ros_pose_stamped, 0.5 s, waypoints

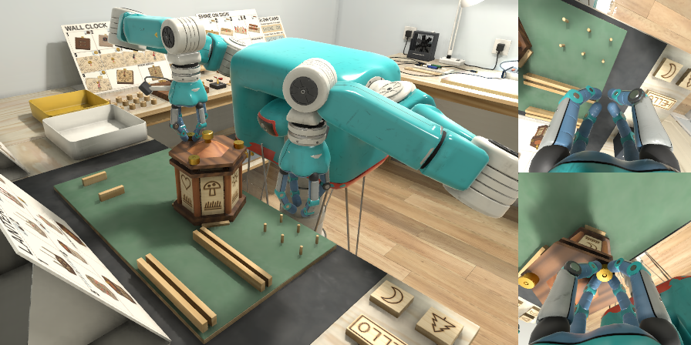R 379 -38 171, -1 0 -100, -99 -11 0, 17, tips 0 -15 123, 15 0 123, 0 15 123, -15 0 123. L 381 298 147, -1 0 -100, -91 40 1, 17, tips 0 15 123, 15 0 123, 0 -15 123, -15 0 123. Base. Camera 836 662 524, -61 -63 -48, -73 68 2
right_pose: {position: {x: 0.3788, y: -0.0380, z: 0.1712}, orientation: {x: 0.744, y: -0.668, z: -0.003, w: 0.000}}
right_gripper: {position: 0.0168}
right_thumb: {thumb_x: 0.0000, thumb_y: -0.0152, thumb_z: 0.1230}
right_index: {index_x: 0.0152, index_y: 0.0000, index_z: 0.1227}
right_middle: {middle_x: 0.0000, middle_y: 0.0150, middle_z: 0.1231}
right_ring: {ring_x: -0.0150, ring_y: 0.0000, ring_z: 0.1235}
left_pose: {position: {x: 0.3811, y: 0.2980, z: 0.1472}, orientation: {x: 0.546, y: -0.838, z: -0.005, w: 0.004}}
left_gripper: {position: 0.0170}
left_thumb: {thumb_x: 0.0000, thumb_y: 0.0153, thumb_z: 0.1230}
left_index: {index_x: 0.0150, index_y: 0.0000, index_z: 0.1232}
left_middle: {middle_x: 0.0000, middle_y: -0.0151, middle_z: 0.1231}
left_ring: {ring_x: -0.0150, ring_y: 0.0000, ring_z: 0.1230}
base: {forward: 0.0000, left: 0.0000, turn_left: 0.000}

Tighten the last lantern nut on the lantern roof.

right_pose: {position: {x: 0.3792, y: -0.0379, z: 0.1711}, orientation: {x: 0.248, y: -0.969, z: 0.000, w: 0.001}}
right_gripper: {position: 0.0018}
right_thumb: {thumb_x: 0.0000, thumb_y: -0.0097, thumb_z: 0.1200}
right_index: {index_x: 0.0082, index_y: 0.0000, index_z: 0.1197}
right_middle: {middle_x: 0.0000, middle_y: 0.0069, middle_z: 0.1191}
right_ring: {ring_x: -0.0063, ring_y: 0.0000, ring_z: 0.1191}
left_pose: {position: {x: 0.3810, y: 0.2980, z: 0.1473}, orientation: {x: 0.546, y: -0.838, z: -0.004, w: 0.003}}
left_gripper: {position: 0.0174}
left_thumb: {thumb_x: 0.0000, thumb_y: 0.0155, thumb_z: 0.1234}
left_index: {index_x: 0.0154, index_y: 0.0000, index_z: 0.1233}
left_middle: {middle_x: 0.0000, middle_y: -0.0155, middle_z: 0.1234}
left_ring: {ring_x: -0.0155, ring_y: 0.0000, ring_z: 0.1233}
